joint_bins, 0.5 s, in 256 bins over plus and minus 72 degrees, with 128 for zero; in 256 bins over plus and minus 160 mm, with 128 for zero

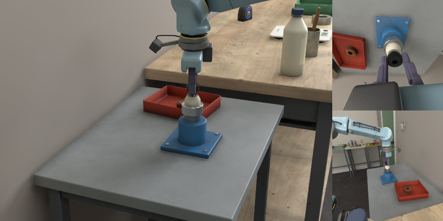R joints -40 40 -39 76 0 86 141, 613 186 152, 0 -1 -100, -26 96 -1, 28. Torso joints 458. Camera 262 1191 555, 35 -84 -41, -92 -38 -1

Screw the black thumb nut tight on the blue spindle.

128 128 128 128 128 128 128 154 128
